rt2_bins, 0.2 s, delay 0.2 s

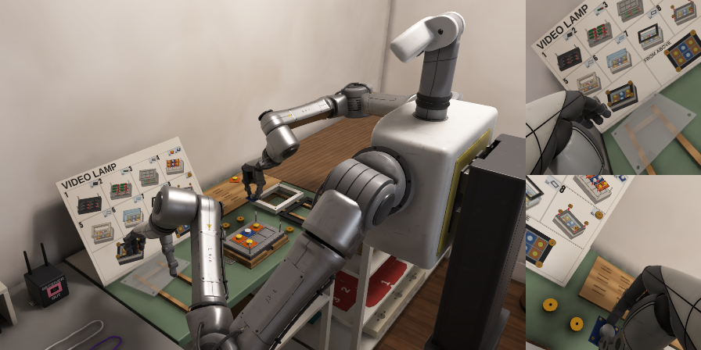R 595 -84 108, 1 0 -100, 99 -13 1, 7, tips 16 34 134, 17 67 136, 7 49 67, -11 46 60. L 542 349 122, 0 0 -100, -100 0 0, 104, tips 8 20 127, 25 -123 129, 7 -122 130, -12 -123 125. Base. Camera -246 914 830, 56 -70 -45, -78 -63 1

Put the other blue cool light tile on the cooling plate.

0 104 153 126 128 128 135 255 128 128 128 128 128 128 128 128 128 128 128 128 128 128 128 128 128 128 0 128 128 128 128 128 128 128 128 128 128 128 128 128 128 128
